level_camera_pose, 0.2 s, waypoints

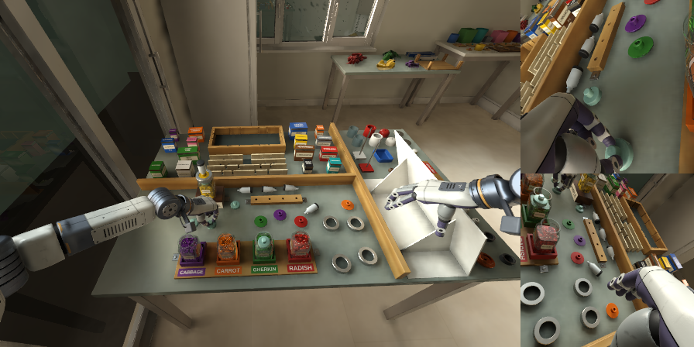R 386 455 284, 0 100 0, -73 0 68, 96, tips 15 -12 123, 21 106 124, 4 106 125, -13 107 122, -28 104 102. L -182 671 406, 0 100 0, -74 0 -67, 2, tips 15 -33 124, 16 -58 125, 6 -43 74, -10 -40 65, -22 -39 59. Base. Camera 698, 0 72 70, 100 0 0
R597614321500600500427500568096t500500500i500500500m500500500r500500500l500500500 L455668352500600500426500433002t500500500i500500500m500500500r500500500l500500500 B500500500

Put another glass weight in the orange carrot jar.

L455664351500600500426500433000t502484495i503515494m501500497r500500497l501500497
